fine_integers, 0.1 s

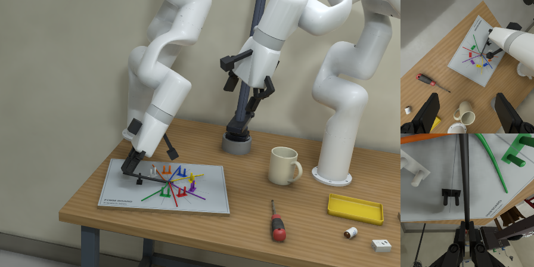R 418 -207 879, 39 -34 -86, 82 54 16, 6. L 384 72 1122, 4 -31 -95, -61 -76 22, 89. Camera 1639 330 1556, -89 -25 -39, -31 95 9
41810,-20663,87874,12852,22699,-1433,630,38416,7243,112192,27055,-9099,2035,8900

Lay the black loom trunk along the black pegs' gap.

40438,-20994,88645,13947,21607,-2279,9,38409,7251,112191,27057,-9095,2052,8900
